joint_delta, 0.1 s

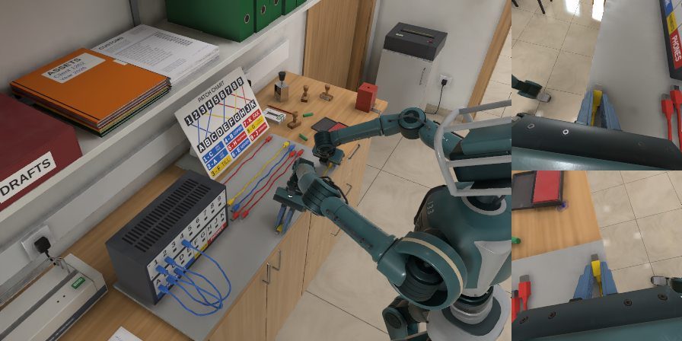R joints 95 14 -121 58 -96 85 124, 605 -235 30, 9 -52 -85, -98 -18 1, 15. L joints 97 -2 -131 55 -78 97 151, 531 150 30, -12 64 -76, 98 18 -1, 14. Torso joints 403. Base. Camera -94 919 1150, 52 -54 -66, -72 -69 0

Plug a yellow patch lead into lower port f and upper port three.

R500502499503499499502485 L500500500499500500499486 B500500500
